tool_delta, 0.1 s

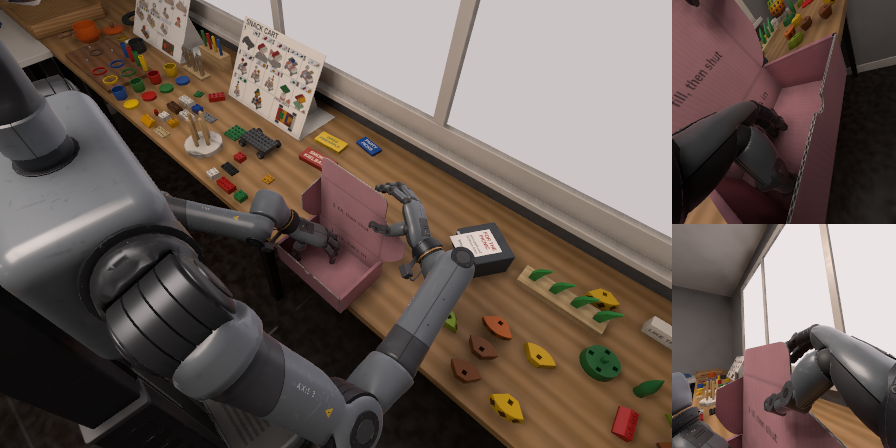R 96 668 573, -70 37 61, 24 -68 69, 67, tips 17 5 124, 27 89 125, 6 89 124, -16 89 121. L -61 892 585, 2 100 1, -100 2 1, 76, tips 17 0 123, 28 -93 125, 6 -92 125, -17 -93 121. Base. Camera 1710, 0 79 62, 100 0 0

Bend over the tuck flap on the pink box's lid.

R496499505504492477501t500500500i500500500m500500500r500500500 L500502508498501500501t500498500i500500500m500494501r500500500 B500500500
